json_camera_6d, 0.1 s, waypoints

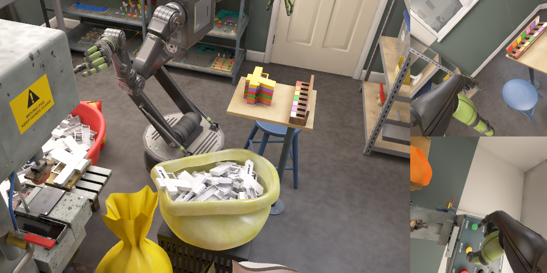R -385 -200 1126, -70 56 -44, 64 24 -73, 42, tips 15 8 125, 15 85 125, 6 44 74, -10 40 66, -21 39 59. L 382 -655 1891, -4 76 65, -88 -34 34, 96, tips 15 12 123, 21 -106 124, 4 -106 125, -13 -107 122, -28 -104 102. Base. Camera 975, 4 -76 -65
{"right": {"position": [-0.385, -0.200, 1.126], "rotation": [0.298, 0.794, 0.530, 0.644, 0.243, -0.726], "gripper": 0.042, "thumb": [0.015, 0.008, 0.125], "index": [0.015, 0.085, 0.125], "middle": [0.006, 0.044, 0.074], "ring": [-0.010, 0.040, 0.066], "little": [-0.021, 0.039, 0.059]}, "left": {"position": [0.382, -0.655, 1.891], "rotation": [-0.481, 0.554, -0.680, -0.876, -0.342, 0.341], "gripper": 0.096, "thumb": [0.015, 0.012, 0.123], "index": [0.021, -0.106, 0.124], "middle": [0.004, -0.106, 0.125], "ring": [-0.013, -0.107, 0.122], "little": [-0.028, -0.104, 0.102]}, "base": [0.000, 0.000, 0.000]}

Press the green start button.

{"right": {"position": [-0.402, -0.183, 1.103], "rotation": [0.298, 0.794, 0.530, 0.644, 0.243, -0.726], "gripper": 0.041, "thumb": [0.015, 0.008, 0.125], "index": [0.015, 0.085, 0.125], "middle": [0.006, 0.044, 0.074], "ring": [-0.010, 0.040, 0.066], "little": [-0.021, 0.039, 0.059]}, "left": {"position": [0.381, -0.655, 1.890], "rotation": [-0.481, 0.553, -0.680, -0.876, -0.342, 0.341], "gripper": 0.096, "thumb": [0.015, 0.012, 0.123], "index": [0.021, -0.106, 0.124], "middle": [0.004, -0.106, 0.125], "ring": [-0.013, -0.107, 0.122], "little": [-0.028, -0.104, 0.102]}, "base": [0.000, 0.000, 0.000]}
